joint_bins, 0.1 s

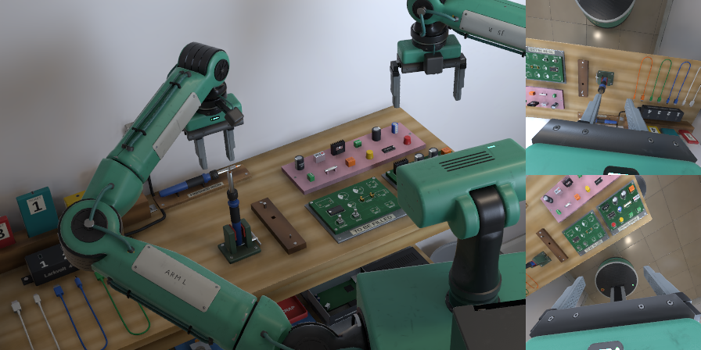R joints 135 18 -108 76 -48 98 -125, 574 -62 335, 0 0 -100, 0 -100 0, 110. L joints 131 56 -102 95 115 -109 -122, 531 359 283, 0 0 -100, -30 95 0, 45. Torso joints 447. Base. Camera -838 337 1283, 79 -4 -61, -11 -99 -8

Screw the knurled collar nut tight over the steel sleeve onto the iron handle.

128 128 128 127 128 129 128 255 137 132 121 132 131 127 127 104 127 128 128 128
